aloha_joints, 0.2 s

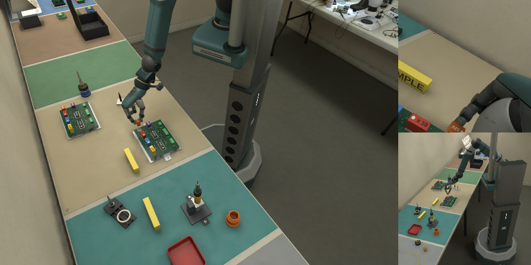R joints -76 47 112 -18 23, 170 556 77, -21 13 -97, 53 85 0, 3, tips 18 33 124, 18 58 126, 6 45 63. Torso joints 756. Base. Camera -426 1075 849, 33 -57 -75, -86 -51 1
[-1.328, 0.825, 1.948, -0.319, 0.396, 0.04, 0.018, 0.033, 0.124, 0.018, 0.058, 0.126, 0.006, 0.045, 0.063, 0.756, 0.000, 0.000, 0.000]

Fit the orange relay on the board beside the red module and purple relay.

[-1.336, 0.879, 1.925, -0.354, 0.406, 0.00, 0.020, 0.053, 0.117, 0.020, 0.037, 0.117, 0.006, 0.045, 0.063, 0.756, 0.000, 0.000, 0.000]
